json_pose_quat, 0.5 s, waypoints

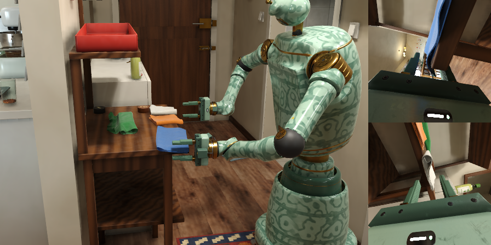R 497 -374 785, 100 0 0, 0 -2 100, 49. L 629 115 778, 99 -10 1, 1 0 -100, 49. Base. Camera 848 1419 1324, -18 -93 -31, -98 19 0
{"right": {"position": [0.497, -0.374, 0.785], "rotation": [0.498, 0.503, 0.495, 0.505], "gripper": 0.049}, "left": {"position": [0.629, 0.115, 0.778], "rotation": [0.476, -0.471, 0.524, -0.527], "gripper": 0.049}, "base": [0.000, 0.000, 0.000]}

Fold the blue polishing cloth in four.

{"right": {"position": [0.497, -0.374, 0.784]}, "left": {"position": [0.639, 0.114, 0.777], "rotation": [0.474, -0.472, 0.525, -0.527]}}
